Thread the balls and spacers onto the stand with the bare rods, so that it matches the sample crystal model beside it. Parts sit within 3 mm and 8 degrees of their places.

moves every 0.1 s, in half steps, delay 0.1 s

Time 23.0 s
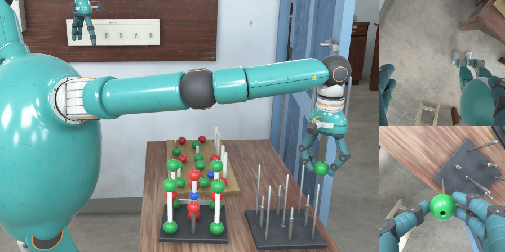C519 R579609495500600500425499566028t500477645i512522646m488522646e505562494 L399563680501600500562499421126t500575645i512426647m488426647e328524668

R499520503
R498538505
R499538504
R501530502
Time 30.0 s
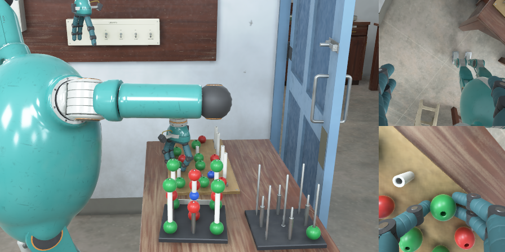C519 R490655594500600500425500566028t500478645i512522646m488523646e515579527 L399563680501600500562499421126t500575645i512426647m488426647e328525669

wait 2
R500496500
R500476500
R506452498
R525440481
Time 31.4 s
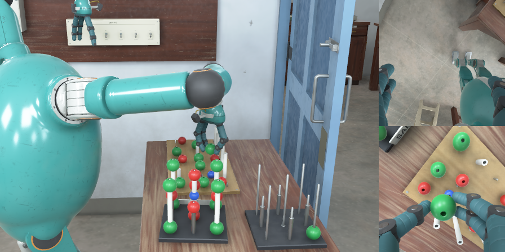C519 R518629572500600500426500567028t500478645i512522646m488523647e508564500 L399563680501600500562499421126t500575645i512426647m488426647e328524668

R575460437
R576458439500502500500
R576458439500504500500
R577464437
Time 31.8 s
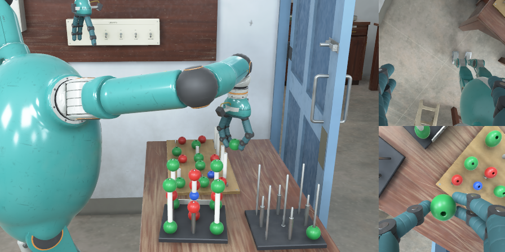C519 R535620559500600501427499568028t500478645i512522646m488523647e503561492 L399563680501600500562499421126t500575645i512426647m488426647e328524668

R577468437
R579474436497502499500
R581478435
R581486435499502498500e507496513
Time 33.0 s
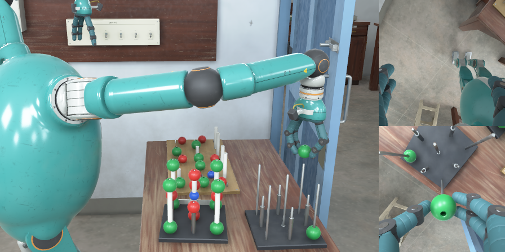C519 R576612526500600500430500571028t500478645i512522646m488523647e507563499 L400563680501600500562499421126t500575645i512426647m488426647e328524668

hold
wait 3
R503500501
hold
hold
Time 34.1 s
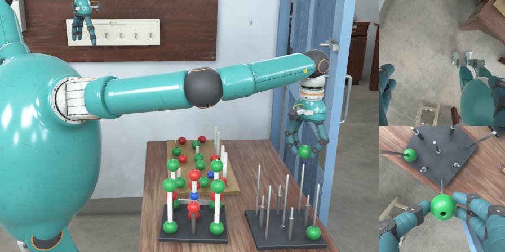C519 R576613526500600500430500571028t500478645i512522646m488523647e507563499 L399563680501600500562499421126t500575645i512426647m488426647e328524668

R499528498
R500528500
R500530500
R500546500
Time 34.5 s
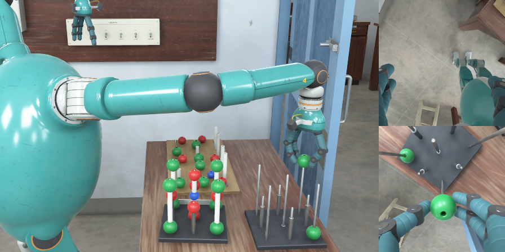C519 R576619526500600500430500572028t500478645i512522646m488523647e507565497 L400563680501600500562499421126t500575645i512426647m488426647e328524668

R500562500
R500570500
R499568498e501516497
R497554499
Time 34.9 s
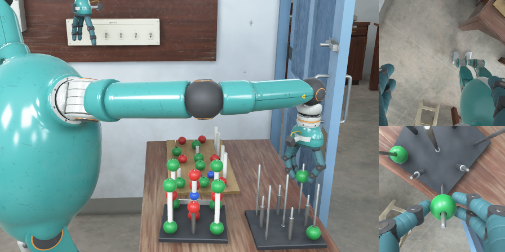C519 R576632526500600500430500572028t500478645i512522646m488523647e508570497 L400563680501600500562499421126t500575645i512426647m488426647e328524668

R500534500
R500516500
hold
hold
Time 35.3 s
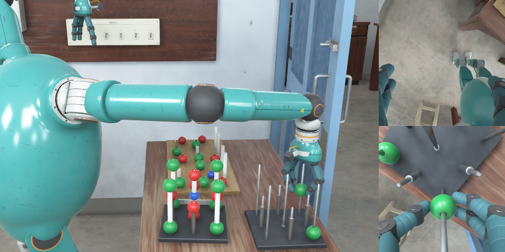C519 R576640526500600500430500572028t500477645i512522646m488523647e508572497 L400563680501600500562499421126t500575645i512426647m488426647e328525669

hold
R500502500t500504499i500498500m500496499
Rt500499500i500499500m500499500
R500502500t500498500i500501500m500502500
Rt500497500i500503500m500503500
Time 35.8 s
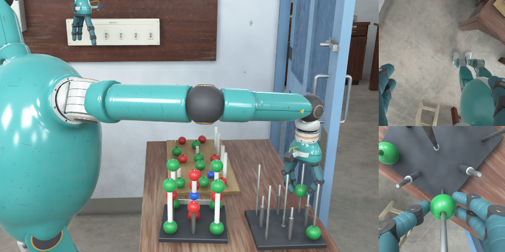C519 R576641526500600500430500572029t500476646i512522646m488523647e508572497 L399563680501600500562499421126t500575645i512426647m488426647e328525669

R500496500t500497500i500504500m500504500
R500488500t500492500i500508500m500508500
R500468500t500492500i500508500m500508500
R500448500m500506500
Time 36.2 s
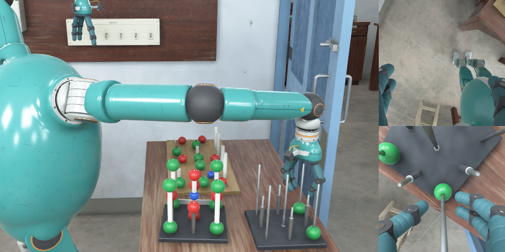C519 R576639526500600500430500572041t500471646i512528647m488529647e508572497 L400563680501600500562499421126t500575645i512426647m488426647e328525669

R498424501i500504500
R497406503
R486400515500498500500
R472410529500496500500
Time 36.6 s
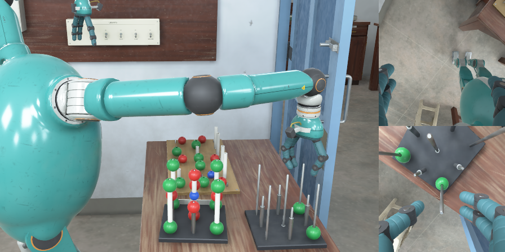C519 R575621527500600500430500571049t500466646i512533647m488533647e507566496 L399563680501600500562500421126t500575645i512426647m488426647e328525669

R455436548500494500500e488466491
R440464566501494502500
R432488573501492502500
R429506576500492500500
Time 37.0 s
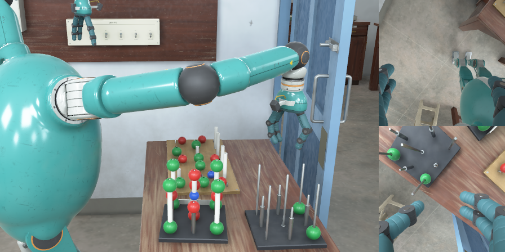C519 R564609538501600500427500568050t500466646i512533647m488533647e505560494 L399563680501600500562499421126t500575645i512426647m488426647e328524668

R429516576500492500500
R429522574501492502500
R430528573501492502500
R430532573501492502500
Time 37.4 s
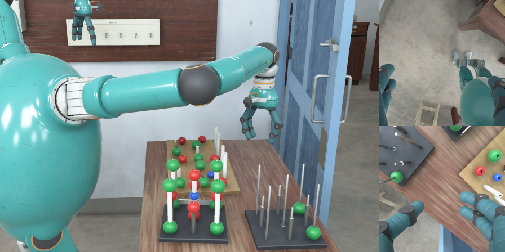C519 R548613554501600500423501563050t500466646i512533647m488533647e504560494 L399563680501600500562500421126t500575645i512426647m488426647e328524668

R432534573501492502500e513506525
R432536573501492502500e515506531
R432536573503492501500e517510536
R432536571501492502500e518510545
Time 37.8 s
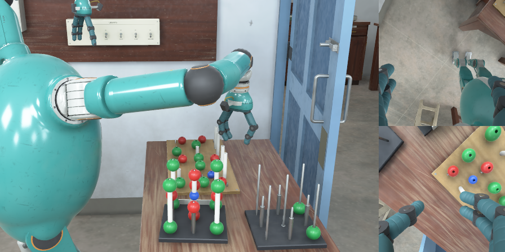C519 R533621570500600499419501558050t500466646i512533647m488533647e507561499 L400563680501600500562500421126t500575645i512426647m488426647e328525669

R432534571500494500500
R432536573502494499500
R434544570501492502500
R438550564501492502500
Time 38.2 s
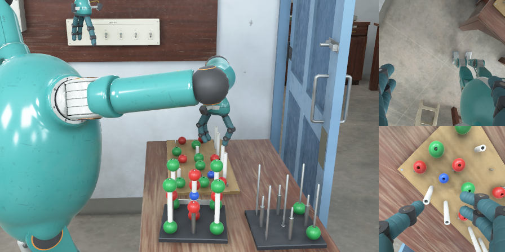C519 R518629586501600500416501554050t500466646i512533647m488533647e511564510 L399563680501600500562500421126t500575645i512426647m488426647e328524668

R452562549500494500500
R467570533500496500500
R483558519
R494540506
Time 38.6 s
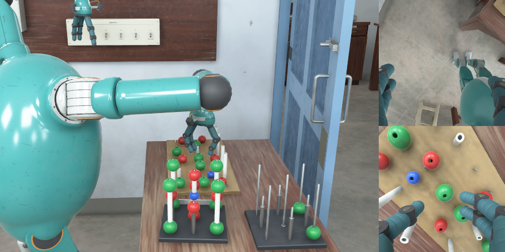C519 R508642596500600499414501551050t500466646i512533647m488533647e514572522 L399563680501600500562500421126t500575645i512426647m488426647e328524668

R498520501
hold
hold
R500522500t500504500i500496500m500495500e501504502
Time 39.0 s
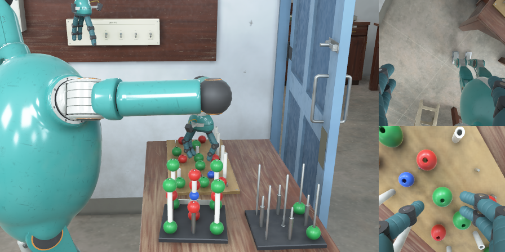C519 R508646596500600499414500551050t500466646i512533647m488533647e515575523 L399563680501600500562499421126t500575645i512426647m488426647e328524668

R501546502t500512500i500488500m500488500e502516506
R503544501t500512500i500488500m500488500
R503530501t500502500i500498500m500498500
R499516498t500506499i500496499m500495499
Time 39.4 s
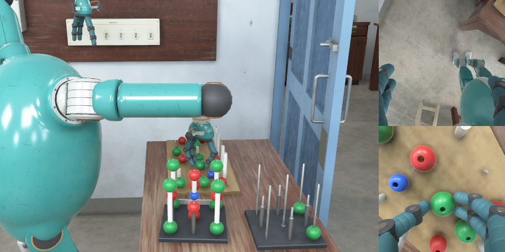C519 R509654596500600500414500551030t500476646i512523647m488523647e515578524 L400563680501600500562499421126t500575645i512426647m488426647e328525669

Rt500509497i500494498m500493498
R500500500t500510497i500492498m500492498
Rm500492498
hold
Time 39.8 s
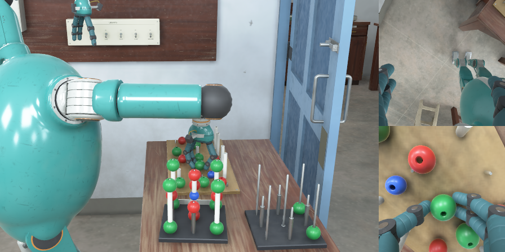C519 R508655596500600500414500551028t500478645i512522646m488523647e515579524 L400563680501600500562499421126t500575645i512426647m488426647e328524668

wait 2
R500496500
R500474500
R501446497
R507422485
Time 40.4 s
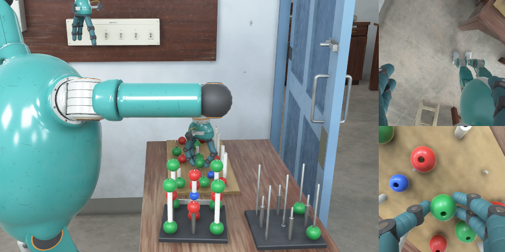C519 R508651596500600500414500551028t500478645i512522646m488523647e515578524 L400563680501600500562499421126t500575645i512426647m488426647e328524668

R514408467
R521414446
R528428429
R532442417e473460416
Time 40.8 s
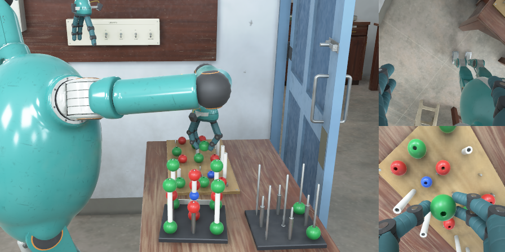C519 R512633587500600500414500551028t500478645i512522646m488523647e513568515 L399563680501600500562499421126t500575645i512426647m488426647e328524668

R536450409e466464415
R537456406e462474416
R537460406e457474422
R538462404
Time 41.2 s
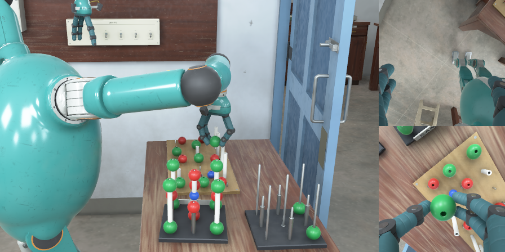C519 R520622567500600500414500551028t500478645i512522646m488523647e506561496 L399563680501600500562499421126t500575645i512426647m488426647e328524668

R538462404500500500500
R537472402
R539476401
R539480401
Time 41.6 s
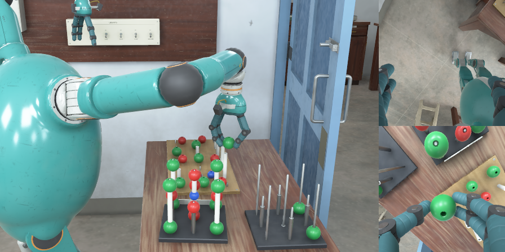C519 R528615545500600501414500551028t500478645i512522646m488523647e495556481 L399563680501600500562499421126t500575645i512426647m488426647e328524668

R541486399
R540492397
R538498397
R539500399
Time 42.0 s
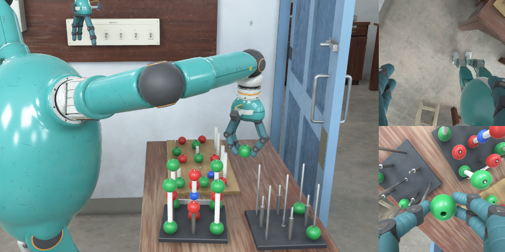C519 R537612523500600501414499551028t500478645i512522646m488522647e485554471 L399563680501600500562499421126t500575645i512426647m488426647e328524668

R539500399
R538500404497500499500
R535500413
R523500434
